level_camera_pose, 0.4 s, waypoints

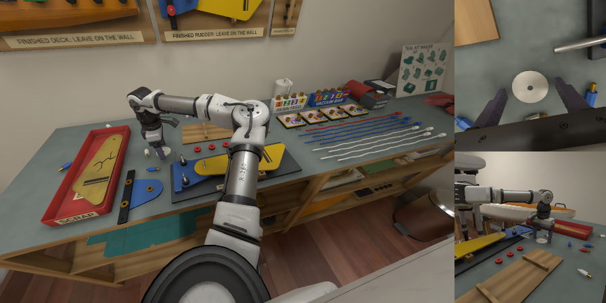R -274 458 469, 0 100 0, 28 0 -96, 80. Base. Camera 474, 0 71 71, 100 0 0
R432614367500600500528500404080 B500500500

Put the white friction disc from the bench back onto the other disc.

R432615367500600500528500404040
